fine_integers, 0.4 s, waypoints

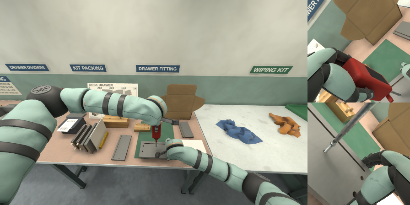R 460 -69 37, 0 -2 -100, 100 1 0, 81, tips 14 -17 100, 18 92 102, 4 91 105. L 457 1 248, -3 -1 -100, -100 0 3, 35, tips 12 -15 105, 17 -62 105, 3 -63 105. Base. Camera 126 3 631, 81 3 -59, 3 -100 0
45974,-6943,3736,22044,22239,-221,8060,1390,-1675,10047,1781,9179,10220,351,9091,10532,45684,126,24841,22040,-21976,-190,3524,1200,-1479,10454,1662,-6232,10533,326,-6293,10490,0,0,0

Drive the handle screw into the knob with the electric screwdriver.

45966,-6945,3735,22047,22223,-236,8060,1090,25,10447,1723,7484,10619,412,7730,10671,45814,238,24923,22039,-21975,-191,2038,1790,-5922,8355,1695,-2869,9130,435,-4713,9977,-8,1,-1
